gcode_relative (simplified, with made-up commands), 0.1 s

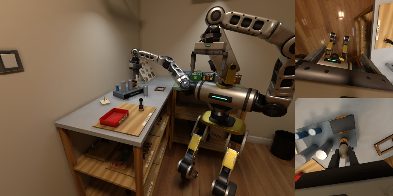R 86 -689 152, 0 -1 -100, -100 -1 0, 26. L 277 -43 300, 0 0 -100, 0 -100 0, 110. Base. Camera 879 150 408, -69 -62 -37, -66 75 -1

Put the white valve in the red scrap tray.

T1 G91 G1 X0.0 Y0.1 Z7.1 A0.0 B0.0 C0.0 S0.0
